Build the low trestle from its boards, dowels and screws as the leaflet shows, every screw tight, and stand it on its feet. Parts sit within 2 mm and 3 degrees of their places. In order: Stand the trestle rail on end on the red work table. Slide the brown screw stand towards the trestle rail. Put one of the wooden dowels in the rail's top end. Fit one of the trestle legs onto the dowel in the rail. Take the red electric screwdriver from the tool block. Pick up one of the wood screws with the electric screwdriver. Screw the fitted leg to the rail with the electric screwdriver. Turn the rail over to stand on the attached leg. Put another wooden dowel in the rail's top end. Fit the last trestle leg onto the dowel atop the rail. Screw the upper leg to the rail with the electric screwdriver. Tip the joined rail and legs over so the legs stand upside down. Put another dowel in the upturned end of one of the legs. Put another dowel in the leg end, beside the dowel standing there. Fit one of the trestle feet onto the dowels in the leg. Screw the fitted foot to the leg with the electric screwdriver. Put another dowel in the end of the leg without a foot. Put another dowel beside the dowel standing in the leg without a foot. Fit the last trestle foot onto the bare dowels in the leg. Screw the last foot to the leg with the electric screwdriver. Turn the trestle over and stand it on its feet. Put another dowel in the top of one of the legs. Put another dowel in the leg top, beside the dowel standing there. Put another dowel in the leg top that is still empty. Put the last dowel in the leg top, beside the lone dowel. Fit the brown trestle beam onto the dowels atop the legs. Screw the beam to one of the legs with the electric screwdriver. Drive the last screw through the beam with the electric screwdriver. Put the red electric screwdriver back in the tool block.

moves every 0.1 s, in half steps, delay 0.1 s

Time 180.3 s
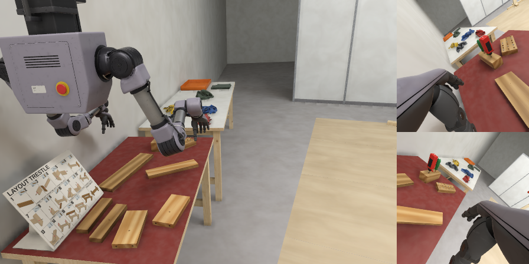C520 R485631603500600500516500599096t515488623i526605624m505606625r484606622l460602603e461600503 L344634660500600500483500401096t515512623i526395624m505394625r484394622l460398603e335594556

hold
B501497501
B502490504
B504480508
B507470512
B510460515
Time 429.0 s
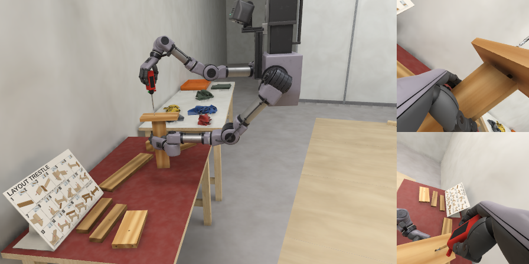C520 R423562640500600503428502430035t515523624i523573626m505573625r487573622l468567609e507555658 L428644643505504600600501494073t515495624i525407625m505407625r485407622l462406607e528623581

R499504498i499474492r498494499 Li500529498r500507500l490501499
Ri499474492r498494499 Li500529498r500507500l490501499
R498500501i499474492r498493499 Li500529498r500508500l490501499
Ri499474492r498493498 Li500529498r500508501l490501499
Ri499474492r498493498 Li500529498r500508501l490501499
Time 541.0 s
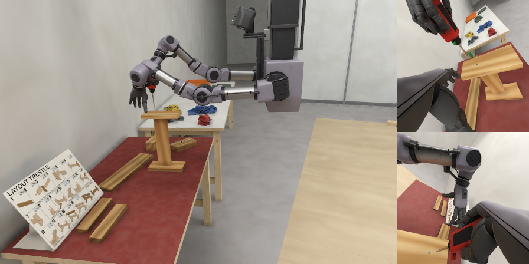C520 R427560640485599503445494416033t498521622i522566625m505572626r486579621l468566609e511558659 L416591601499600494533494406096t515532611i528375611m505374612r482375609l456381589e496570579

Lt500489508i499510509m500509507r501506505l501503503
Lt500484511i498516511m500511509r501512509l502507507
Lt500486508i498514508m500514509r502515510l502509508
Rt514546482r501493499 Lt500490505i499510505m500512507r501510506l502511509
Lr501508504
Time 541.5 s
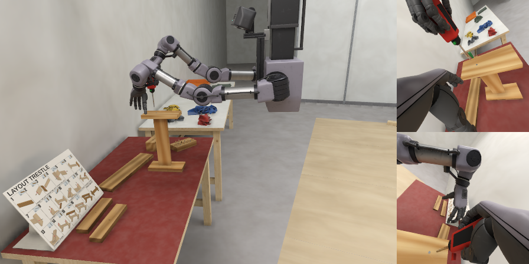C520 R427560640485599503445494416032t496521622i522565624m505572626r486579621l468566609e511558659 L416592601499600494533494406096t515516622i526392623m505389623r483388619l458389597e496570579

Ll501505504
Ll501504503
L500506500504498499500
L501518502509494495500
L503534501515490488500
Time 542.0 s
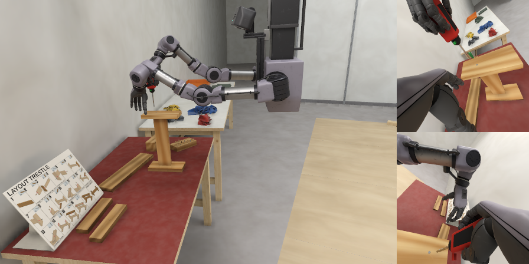C520 R427560640485599503445494416032t495521621i522565624m505572626r486579621l468566609e511558659 L416592602500600495534496406096t516512623i526395624m505394626r484394621l460398603e496571579

L503548503520486484500
L504556505526482482500
Rt514545483r502493499l501499500 L504560505527480482500
L504558505527480482500
L503560508529482479500
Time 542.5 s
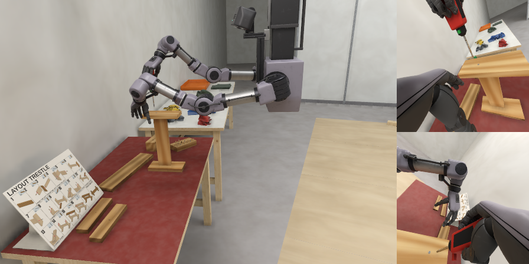C520 R427560640485599502445494416032t495521621i522564624m505572626r486579621l468566609e511558659 L418605603514598516547508412096t516512623i526395625m505394626r484394621l460399604e497581574

L502556510529482481500
L500556513529480479500
L501552515527482480500
L500552517527482480500
L501552521529482479500
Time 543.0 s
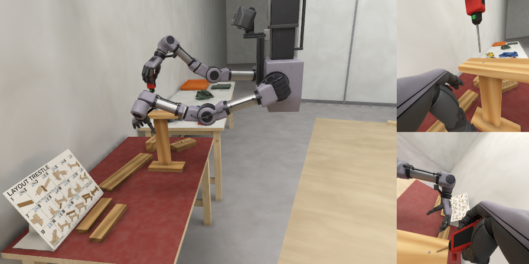C520 R427560640485599503445494416032t494521621i522564624m505572626r486579621l468565609e511558659 L419619608526587543563518425096t516512623i526395625m505394626r484394621l460399604e499592569

L502550523529482479500
L502546523529482479500
L502544523527480480500
Rm500483493r502493499l501500500 L506544521527482480500
L508542523529482479500
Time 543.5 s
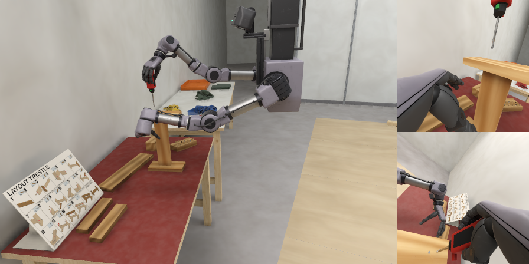C520 R427560640485599503445494416032t494521621i522564624m505572625r486579621l468565609e511558659 L420630614532567567578521441096t516512623i526395625m505394626r484394621l460399604e503600567

L507540521529482479500
L509540520527482480500
L512540521528482477500
L514538521528484477500
L513536519527484480500
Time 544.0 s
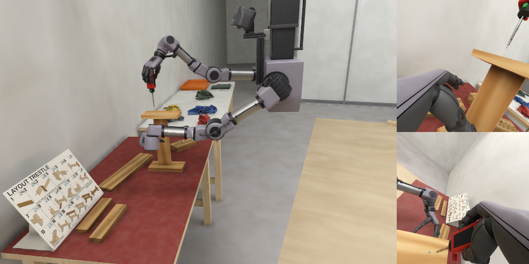C520 R427560640485599503445494416031t494521621i522564624m505571625r486579621l468566609e511558659 L423640621531541586590517460096t515512623i526395625m505394626r484394621l460399604e508610566

L515534518527484480500
L519536519529482479500
L519534519528482477500
L518532515526484478500
L516524514524488483500
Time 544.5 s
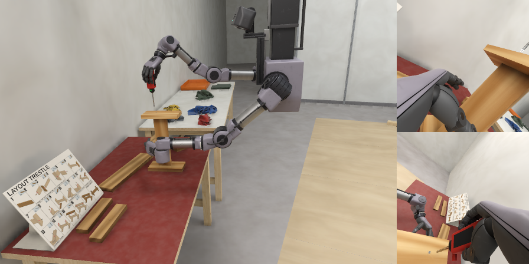C520 R427560640485599502445494416031t494521621i522564624m505571625r486579621l468566609e511558659 L427648626522514596597506477096t515512623i526395625m505394626r484394621l460399604e517621566

L512518510519490487500
L509512507512492491500
L506508504506496494500
hold
hold
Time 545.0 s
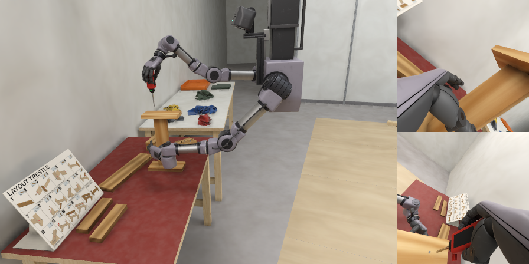C520 R427560640485599503445494416031t494521621i522564624m505571625r486579621l468566609e511558659 L429651628516500599599500484096t515512623i526395625m505394626r484394621l460399604e522627567

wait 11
Rt516546483r502493500l501500500
hold
hold
Rm500483493r502492499l501500500
hold
hold
hold
hold
hold
hold
hold
hold
hold
L499500509
L500500517501502502500
L502500529
L503500537502504499500
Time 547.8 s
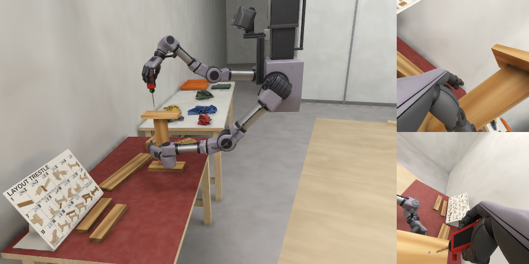C520 R427560640485599503445494416031t494521621i522564624m505571625r486579622l468566609e511558659 L429651629517500599599500483096t515512623i526395625m505394626r484394621l460399604e521626568

L504500541
L503498539500502500500
L507500536
L506500528
L503500520
